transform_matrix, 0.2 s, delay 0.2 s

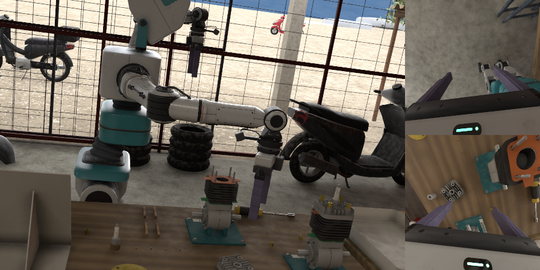R 419 -598 160, 0 0 -100, 46 89 0, 124. L 324 299 416, 0 0 -100, 0 -100 0, 128. Base. Camera 4 -1716 638, 19 95 -24, 98 -16 14
right matrix: -0.887 0.461 0.000 0.419 0.461 0.887 0.001 -0.598 0.001 0.001 -1.000 0.160; gripper: 0.124
left matrix: 1.000 0.001 0.000 0.324 0.001 -1.000 -0.001 0.299 0.000 0.001 -1.000 0.416; gripper: 0.128
base: 0.000 0.000 0.000

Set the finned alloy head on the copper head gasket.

right matrix: -0.998 -0.062 0.003 0.373 -0.062 0.998 -0.003 -0.663 -0.003 -0.003 -1.000 0.108
left matrix: 1.000 0.001 0.000 0.324 0.001 -1.000 0.000 0.299 0.000 0.000 -1.000 0.416
